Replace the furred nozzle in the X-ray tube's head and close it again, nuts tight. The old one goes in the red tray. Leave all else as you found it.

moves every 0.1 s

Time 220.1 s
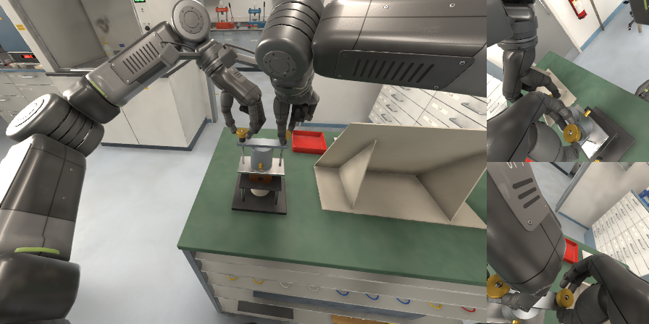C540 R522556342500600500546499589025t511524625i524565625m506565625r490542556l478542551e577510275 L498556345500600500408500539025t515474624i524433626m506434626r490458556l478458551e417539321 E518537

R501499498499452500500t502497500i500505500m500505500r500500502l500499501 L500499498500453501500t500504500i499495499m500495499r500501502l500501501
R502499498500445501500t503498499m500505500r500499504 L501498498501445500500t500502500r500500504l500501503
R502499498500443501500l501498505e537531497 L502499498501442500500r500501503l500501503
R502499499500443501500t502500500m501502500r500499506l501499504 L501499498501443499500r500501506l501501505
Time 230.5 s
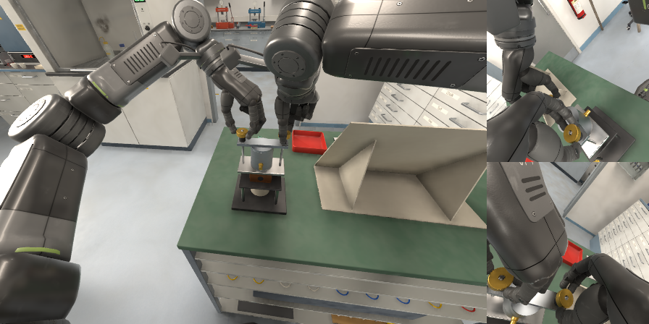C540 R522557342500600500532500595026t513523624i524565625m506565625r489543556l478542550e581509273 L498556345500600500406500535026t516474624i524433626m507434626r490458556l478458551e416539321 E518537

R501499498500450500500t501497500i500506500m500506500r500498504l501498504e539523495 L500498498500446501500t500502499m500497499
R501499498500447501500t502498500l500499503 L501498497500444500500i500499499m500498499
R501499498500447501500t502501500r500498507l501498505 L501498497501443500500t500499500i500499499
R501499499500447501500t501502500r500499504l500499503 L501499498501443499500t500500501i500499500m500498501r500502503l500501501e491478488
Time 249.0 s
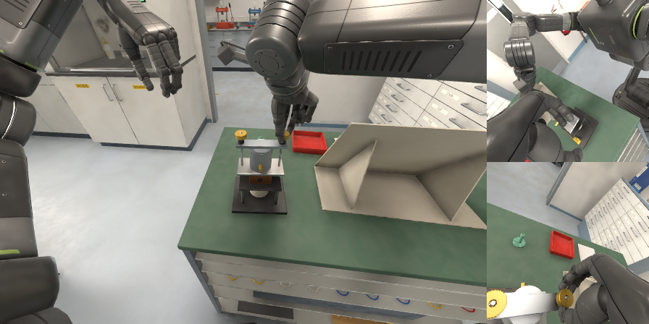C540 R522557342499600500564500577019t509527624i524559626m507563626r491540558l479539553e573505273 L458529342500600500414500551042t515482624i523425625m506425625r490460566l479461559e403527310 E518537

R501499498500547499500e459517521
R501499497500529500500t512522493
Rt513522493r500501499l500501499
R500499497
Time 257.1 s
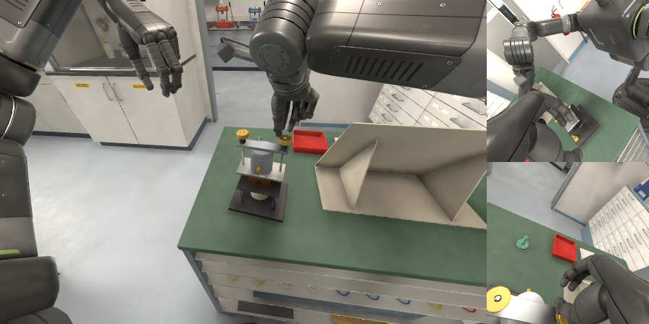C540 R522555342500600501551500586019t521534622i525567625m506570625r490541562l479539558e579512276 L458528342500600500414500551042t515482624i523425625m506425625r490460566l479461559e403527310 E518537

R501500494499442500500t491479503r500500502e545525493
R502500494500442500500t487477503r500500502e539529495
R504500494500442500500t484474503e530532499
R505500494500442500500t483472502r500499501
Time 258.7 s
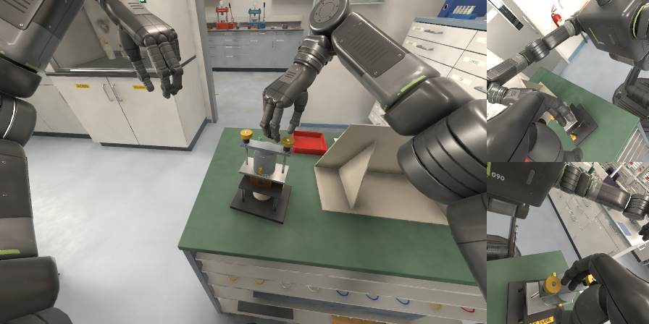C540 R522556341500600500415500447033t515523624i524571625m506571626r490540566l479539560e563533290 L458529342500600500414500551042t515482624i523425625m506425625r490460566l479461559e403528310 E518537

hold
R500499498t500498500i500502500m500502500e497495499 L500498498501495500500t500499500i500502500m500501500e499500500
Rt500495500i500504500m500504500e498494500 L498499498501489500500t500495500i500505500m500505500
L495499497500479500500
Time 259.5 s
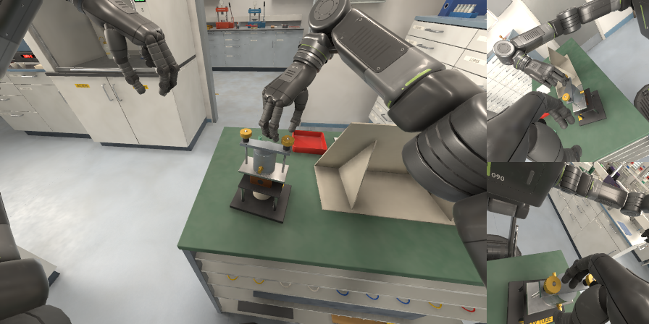C540 R521555341500600500415500447041t515518624i524575625m506575626r490540566l479539560e563531289 L455529341500600500400500501031t515477624i523431625m507430625r490460566l479461559e391530302 E518537

R501483498 L492499496500454500500t500497500i500502500r500500499
R502477497500501500500 L492499495500454500500t501490498i500505499m500505499r500500498l500500498
R505474496500504500500 L492499495500455500500t500498500i500501500m500501500r501500500l501500500
R512477491500509500500 L493499496501459500500t500502501i500498501m500499501r500500501l500500501
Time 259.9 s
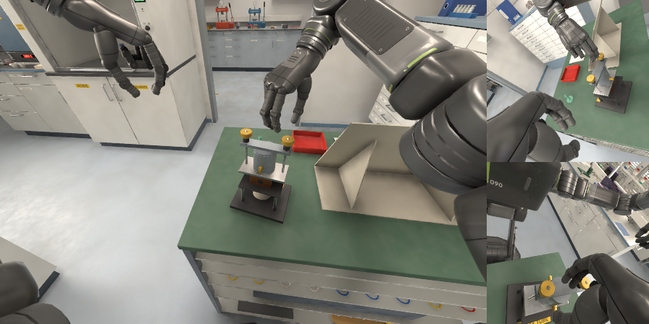C540 R522548341500600500414500449041t515518624i524575625m506575626r490540566l479539560e559526288 L451529340499600500417499444020t516470623i523435625m506434624r490460565l479461558e384532294 E518537

R519482486500514500500 L494499497501463500500
R525486482500519500500 L496499496500466500500i500498500e496495492
R530486478500527500500 L495499496500466500500t500501500
R532485475500534500500e572492465 L494499496500467500500
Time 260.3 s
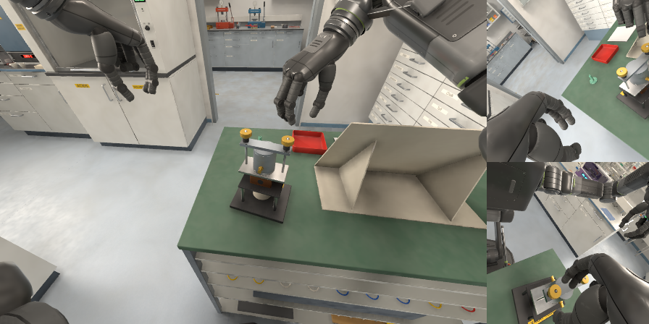C540 R530542335501600500404501472041t515518624i524575625m506575626r490540566l479539560e581524282 L448529339500600500453500412028t515475625i523432625m506432626r490460566l478461560e382530291 E518537

R532486474500538501500e567489458 L495499496500475500500
R530486475500540501500 L497499497500484500500
R530487477500541501500 L498499498500492500500
R529488478500540500500 L500499499
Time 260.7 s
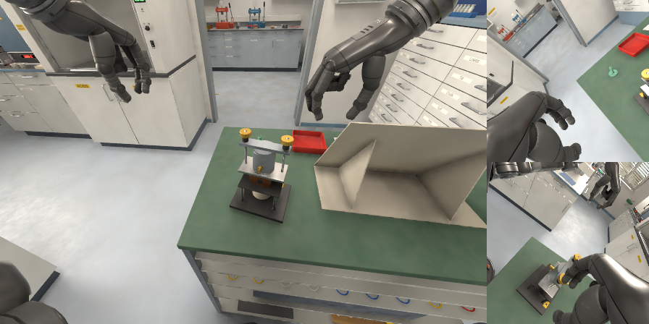C540 R542537326500600500403500523041t515518624i524575625m506575626r490540566l479539560e604519265 L446529339500600500477500403028t515475624i523432625m506432626r490460566l478461560e383528292 E518537

R530488478500540500500e533486451
R531487476500540500500e527484450
R533486475500540501500e522485450
R533486475500538501500
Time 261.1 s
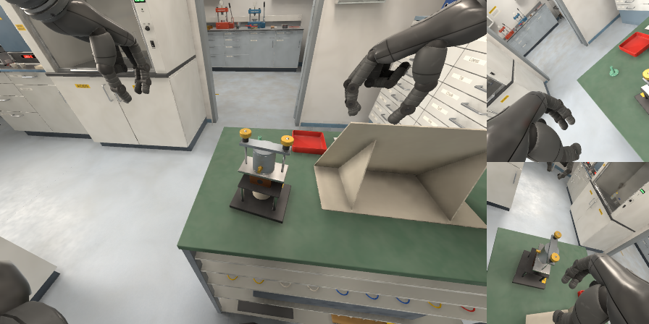C540 R553532318500600500428500570041t515518624i524575625m506575626r490540566l479539560e615514245 L446529339500600500477500403028t515475624i523432625m506432626r490460566l478461560e383528292 E518537

R533485475500534500500
R532485477500528500500
R525488482500519500500
R517492488499510500500
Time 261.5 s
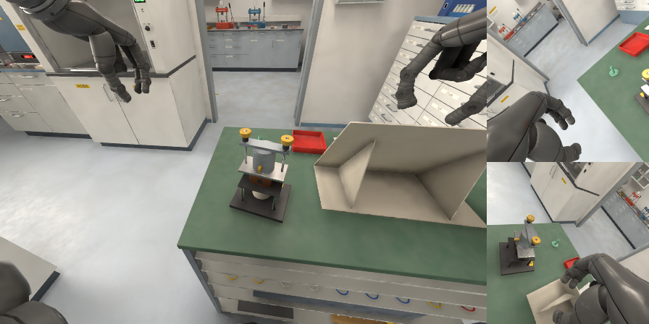C540 R564528310500600501457499591041t515518624i524575625m506575626r490540566l479539560e619512232 L446529339500600500477500403028t515475624i523432625m506432626r490460566l478461560e383528292 E518537

R508496494499504499500
R503498498
L500499500
R500499500500500500500
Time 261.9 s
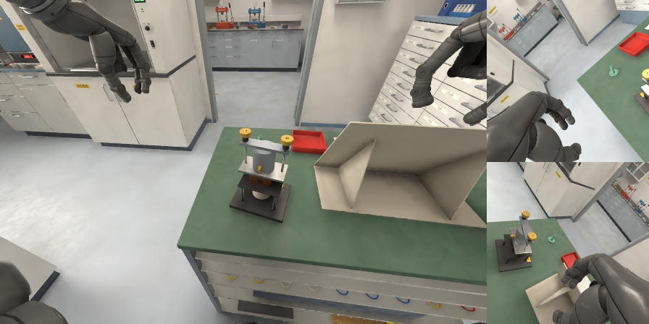C540 R567526308501600500463500593041t515518624i524575625m506575626r490540566l479539560e620512230 L446529339500600500477500403028t515475624i523432625m506432626r490460566l478461560e383528292 E518537

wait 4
R500500500 L500499500
hold
hold
R501500500
hold
hold
B499501497
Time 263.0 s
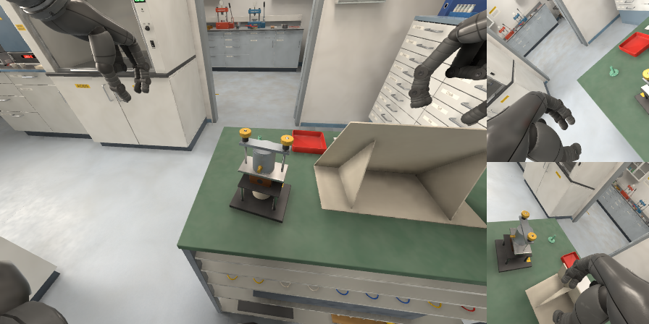C540 R567527308500600500463500593041t515518624i524575625m506575626r490540566l479539560e620512231 L446529339500600500477500403028t515475624i523432625m506432626r490460566l478461560e383528292 E518537

B498502491
B497503482
L500499499 B495505473
B494507465
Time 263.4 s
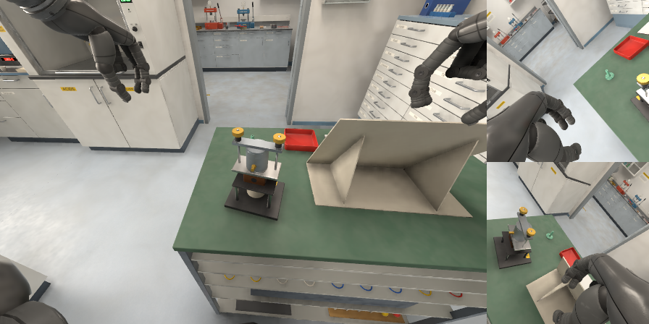C540 R567527308500600500463500593041t515518624i524575625m506575626r490540566l479539560e619512230 L446529339500600500477500403028t515475624i523432625m506432626r490460566l478461560e382528292 E518537

B492508457
B491510450
B490511443
B489513437
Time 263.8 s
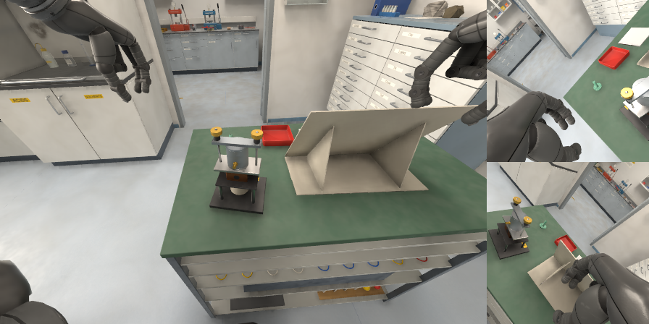C540 R567527308500600500463500593041t515518624i524575625m506575626r490540566l479539560e619512231 L446529339500600500477500403028t515475624i523432625m506432626r490460566l478461560e383528292 E518537

B488513432
B487515426
B486515422
B486516420
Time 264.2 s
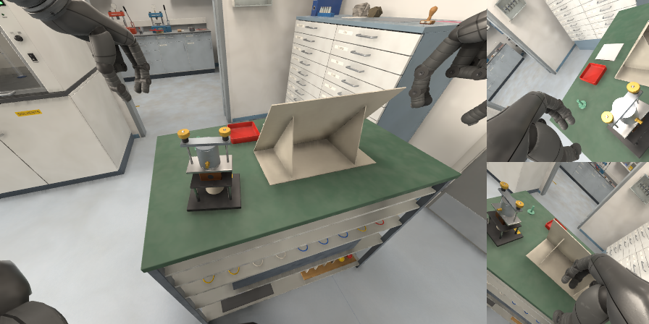C540 R567526308500600500463500593041t515518624i524575625m506575626r490540566l479539560e620512235 L446529339500600500477500403028t515475624i523432625m506432626r490460566l478461560e382528289 E518537

B486517418
B485517416
B485517415
B486517416
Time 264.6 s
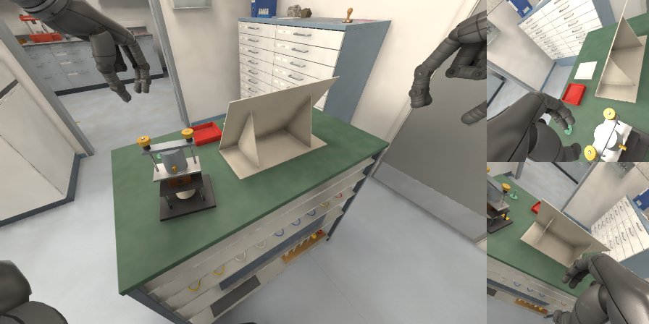C540 R567526308500600500463500593041t515518624i524575625m506575626r490540566l479539560e620512235 L446529339500600500477500403028t515475624i523432625m506432626r490460566l478461560e382528289 E518537

B486517419
B486516420
L500500500 B487515424
B487514427
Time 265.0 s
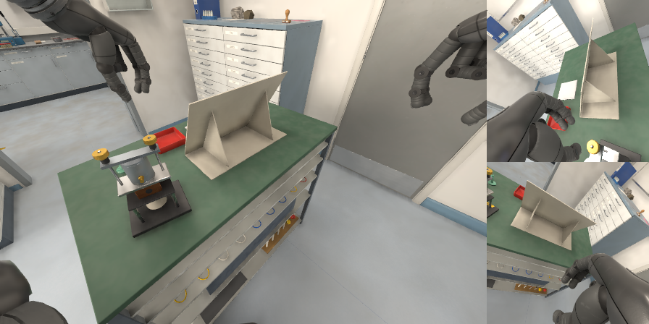C540 R567526308500600500463500593041t515518624i524575625m506575626r490540566l479539560e620512235 L446529339500600500477500403028t515475624i523432625m506432626r490460566l478461560e382528289 E518537

B488513433
B489512439
B490511445
B491509452
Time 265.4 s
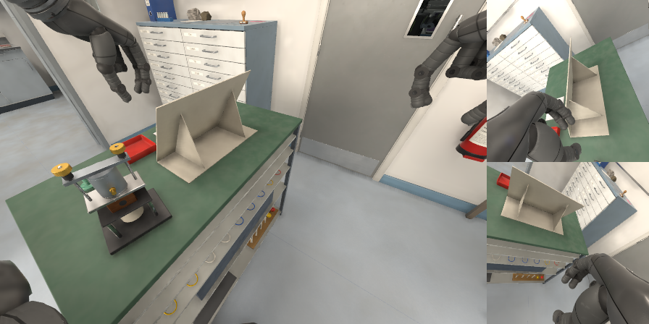C540 R567526308500600500463500593041t515518624i524575625m506575626r490540566l479539560e620512233 L446529339500600500477500403028t515475624i523432625m506432626r490460566l478461560e382528290 E518537

B493508459
B494507467
B496505476
B497503484
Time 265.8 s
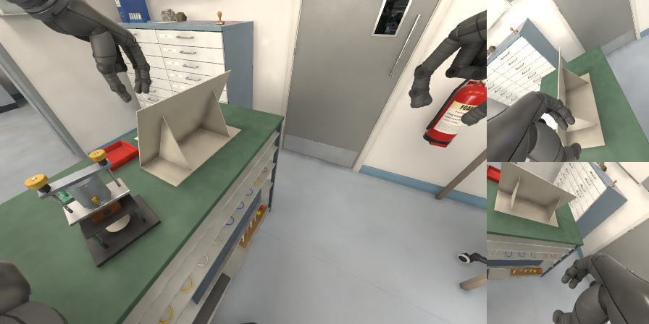C540 R567526308500600500463500593041t515518624i524575625m506575626r490540566l479539560e620512231 L446529339500600500477500403028t515475624i523432625m506432626r490460566l478461560e383528292 E518537

B499501493
hold
hold
hold
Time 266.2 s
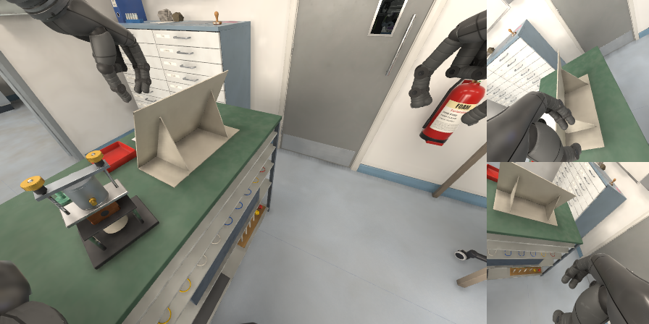C540 R567527308500600500463500593041t515518624i524575625m506575626r490540566l479539560e620512231 L446529339500600500477500403028t515475624i523432625m506432626r490460566l478461560e383528292 E518537

hold
hold
L494503499
L486509500
L473518500
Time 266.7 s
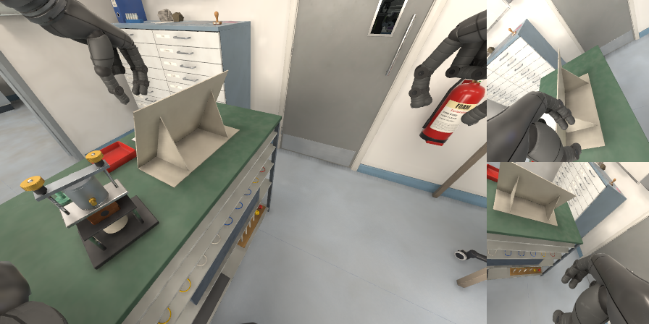C540 R567527308500600500463500593041t515518624i524575625m506575626r490540566l479539560e619512231 L444530339500600500477500403028t515475624i523432625m506432626r490460566l478461560e381530291 E518537

L461526501500499500500
L448533501500498500500
L442537501500498500500
L439538500500498500500
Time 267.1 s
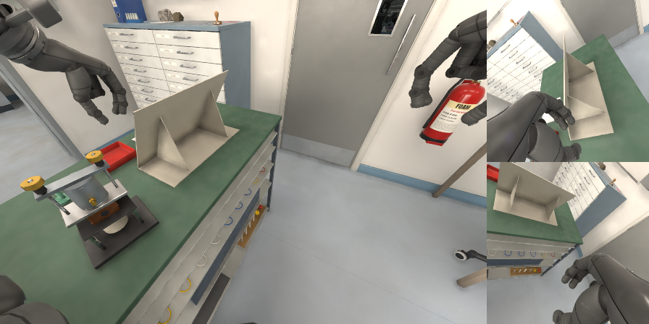C540 R567526308500600500463500593041t515518624i524575625m506575626r490540566l479539560e620512231 L429541340500600500479500402028t515475624i523432625m506432626r490460566l478461560e372544281 E518537

L440538500500498500500
L439538501500497500500
L439539502e492534464
L440539501500497501500e495532467
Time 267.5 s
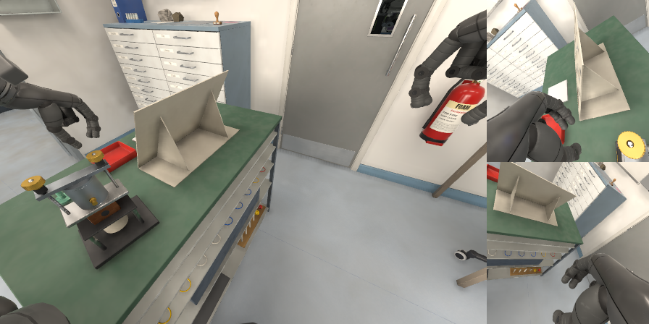C540 R567526308500600500463500593041t515518624i524575625m506575626r490540566l479539560e620512231 L402558341500600500482500402028t515475624i523432625m506432626r490460566l478461560e366559266 E518537

L440538501e497528469
L440538501500497500500e499523472
L439538502e500519476
L439538502500498500500e501515481
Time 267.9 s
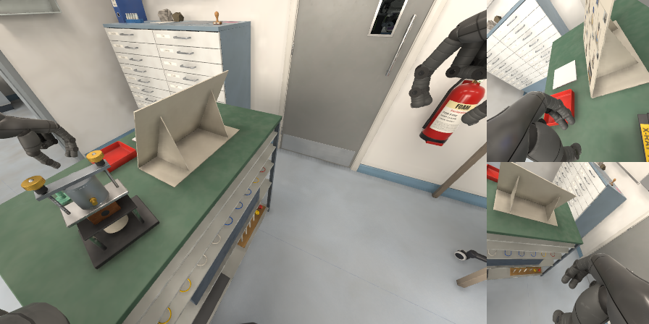C540 R567526308500600500463500593041t515518624i524575625m506575626r490540566l479539560e620512231 L378573342501600500485500401028t515475624i523432625m506432626r490460566l478461560e366569255 E518537

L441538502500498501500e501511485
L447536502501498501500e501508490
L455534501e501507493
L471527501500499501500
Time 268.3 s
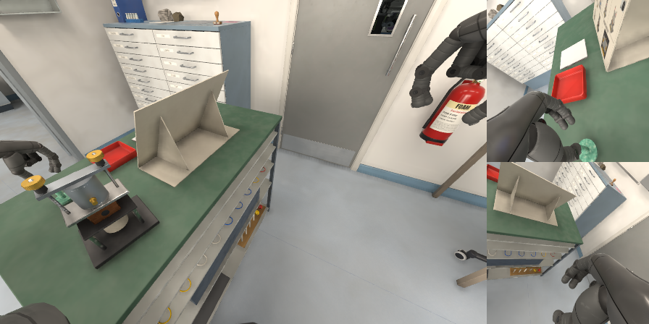C540 R567526308500600500463500593041t515518624i524575625m506575626r490540566l479539560e620512231 L357588342501600500487500401028t515475624i523432625m506432626r490460566l478461560e366572251 E518537

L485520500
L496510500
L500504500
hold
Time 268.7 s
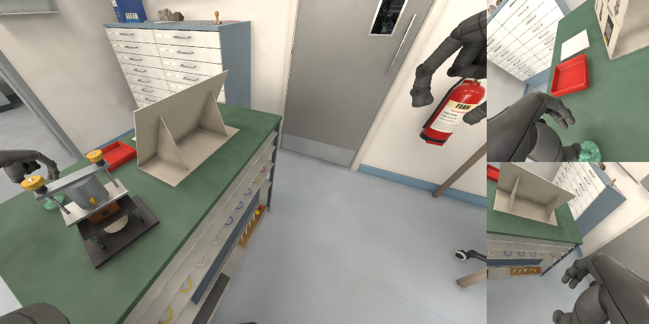C540 R567526308500600500463500593041t515518624i524575625m506575626r490540566l479539560e620512231 L353593342500600500487500401028t515475624i523432625m506432626r490460566l478461560e366573250 E518537

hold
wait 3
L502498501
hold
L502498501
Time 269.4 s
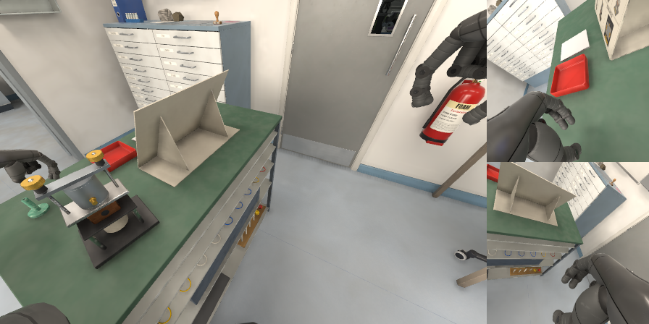C540 R567526308500600500463500593041t515518624i524575625m506575626r490540566l479539560e620512231 L353593343500600500487500401028t515475624i523432625m506432626r490460566l478461560e366572250 E518537

hold
hold
L497498496500499500500
L491496490500498500500
L482493481500495500500
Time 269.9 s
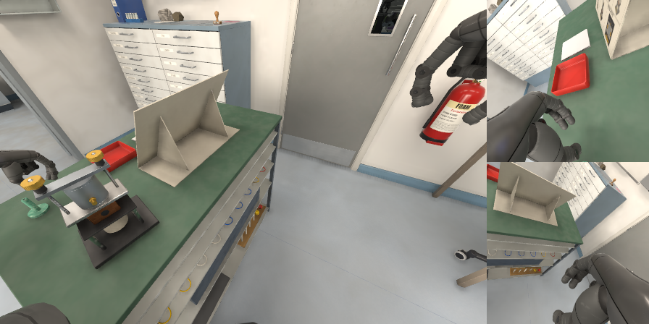C540 R567526308500600500463500593041t515518624i524575625m506575626r490540566l479539560e620512231 L352593342500600500488500401028t515475624i523432625m506432626r490460566l478461560e366573249 E518537

L477491475500493500500
L478492475500492500500e502507488
L483495480500494500500e502507492
L490502488500496500500
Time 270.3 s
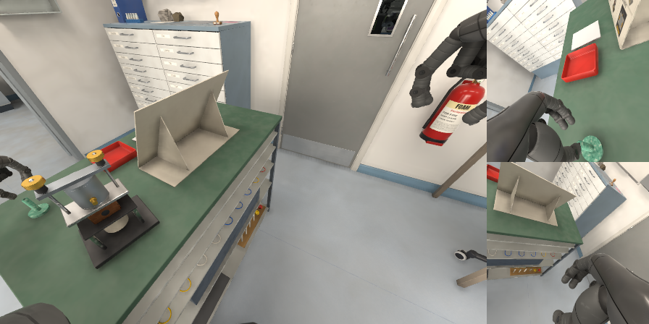C540 R567526308500600500463500593041t515518624i524575625m506575626r490540566l479539560e620512231 L343591333501600500498500400028t515475624i523432625m506432626r490460566l478461560e367575245 E518537

L496509495
L499508499
hold
hold
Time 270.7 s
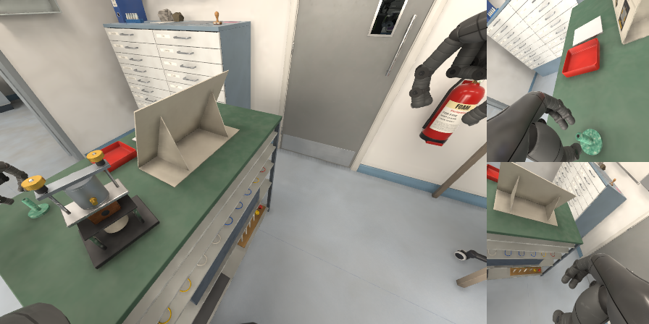C540 R567526308500600500463500593041t515518624i524575625m506575626r490540566l479539560e620512231 L342593331501600500499500400028t515475624i523432625m506432626r490460566l478461560e367577243 E518537

L502499500
hold
L502503501t500498499m500502499
L502510501500500501500t501491498i500504499m500505498r500500499l500500499
L502520501t500498500i500501500m500502500r500499500l501500500
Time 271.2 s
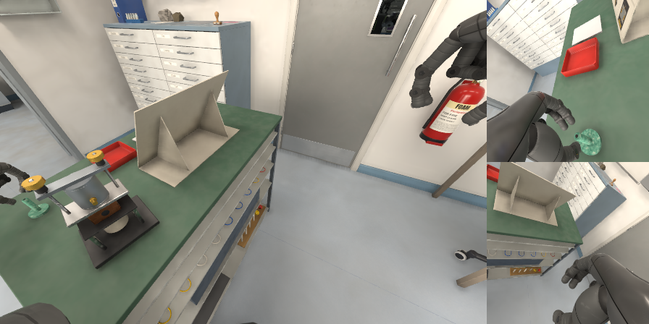C540 R567526308500600500463500593041t515518624i524575625m506575626r490540566l479539560e620512231 L342595331500600500499500400024t515472624i523432625m506434625r490460566l478461560e367577242 E518537

L502531501t500492498i500503499m500503499r500500498l501500499
L502533501t501486496i499507498m500506498r500500497l501500497e505513493
L502528500t500503501i500500501m500499501r500500501l500500501
L501517500t499509502r500500502l500500501
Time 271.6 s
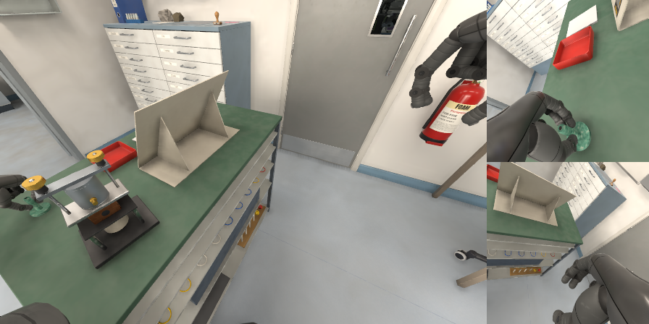C540 R567526308500600500463500593041t515518624i524575625m506575626r490540566l479539560e620512231 L342607331500600500499500400010t516463622i523437624m506438624r490460564l479461558e369581240 E518537

Lt499512503
Lt500505501m500498500
Lt500501501
Lt500499500
L501499501
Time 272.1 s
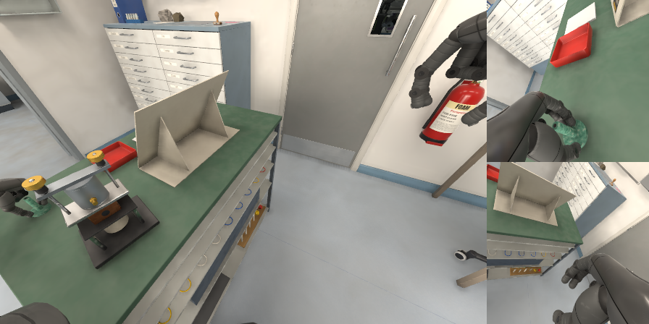C540 R567526308500600500463500593041t515518624i524575625m506575626r490540566l479539560e620512231 L342609331500600500499500400025t515473625i523434626m506433625r490460566l479461559e369582239 E518537

L501499503
L501498505
hold
hold
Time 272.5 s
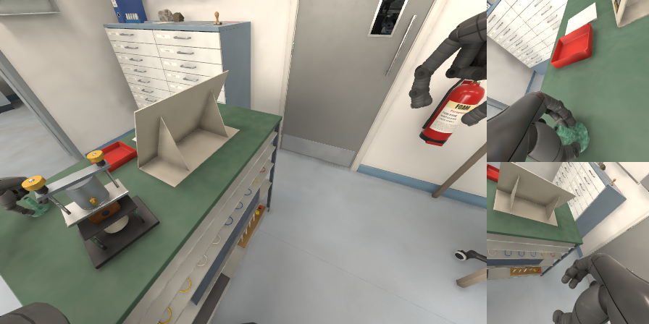C540 R567526308500600500463500593041t515518624i524575625m506575626r490540566l479539560e620512231 L342609333500600500499500400024t515473625i523434626m506433625r490460566l479461559e369581240 E518537

hold
Lt500497500i500504500m500503500
Lt500495500i500506500m500505500
Lt500495500i500506500m500505500
Lt500495500i500507500m500505500
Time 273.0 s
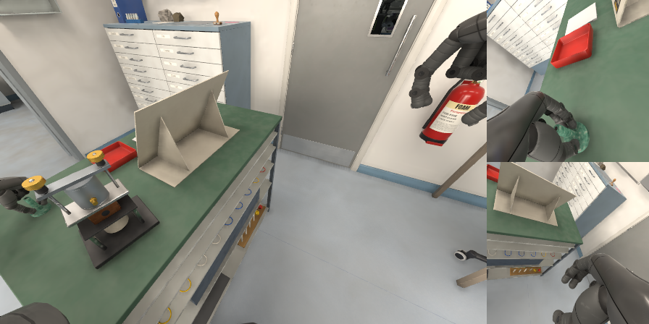C540 R567526308500600500463500593041t515518624i524575625m506575626r490540566l479539560e620512231 L342609333500600500499500400014t515468625i524440626m506438625r490460566l479461559e369581240 E518537

Lt500495500i500506500m500505500
Lt500495500i500507499m500505500
Lt500500499i500504500m500505500
Lt500501499i500501499m500505500
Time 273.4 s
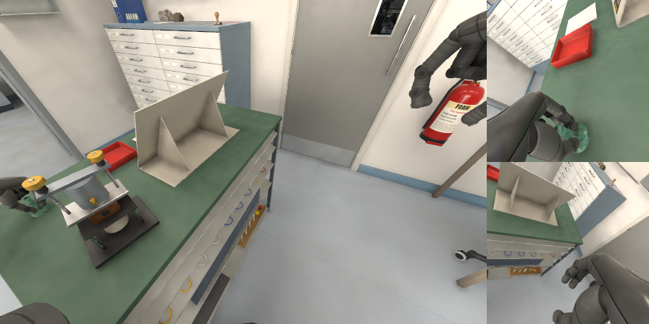C540 R567526308500600500463500593041t515518624i524575625m506575626r490540566l479539560e620512231 L342609333500600500499500400008t515467625i524445626m506443626r490460566l479461559e369581240 E518537

Lt501493498i499504499m500502499
Lt501487497i499505498m500502498r500500497l500500498
L501498501t501486497
L501494501t501489497m500503498r500500497l501500497
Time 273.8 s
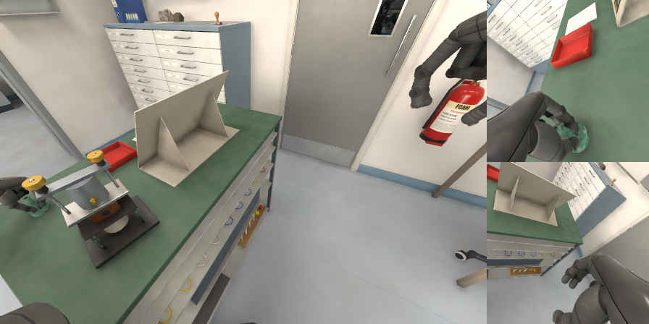C540 R567526308500600500463500593041t515518624i524575625m506575626r490540566l479539560e620512231 L342609333500600500499500400005t515464624i524445626m507443626r490460564l479461558e369581240 E518537

L502488502m499505498r500500497
L504483506500499500500r500500497l501499498
L506481514i498506498r500500497l500500498
L511484526500497500500
